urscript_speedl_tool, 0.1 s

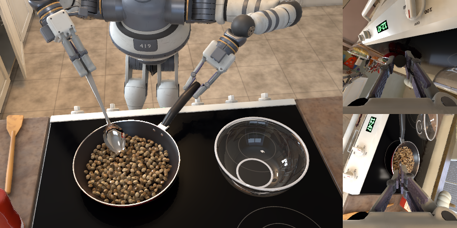R -222 583 737, 49 72 -48, 38 -68 -63, 2. L 65 700 787, -62 58 -53, 77 34 -53, 25. Camera 781, 0 71 70, 100 0 0

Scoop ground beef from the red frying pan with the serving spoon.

speedl(in_tool([-0.006, 0.032, 0.096, -0.15, 0.04, 0.00]), a=5) # right
rq_move(255) # right
speedl(in_tool([0.000, 0.000, 0.000, 0.00, 0.00, 0.00]), a=5) # left
rq_move(254) # left
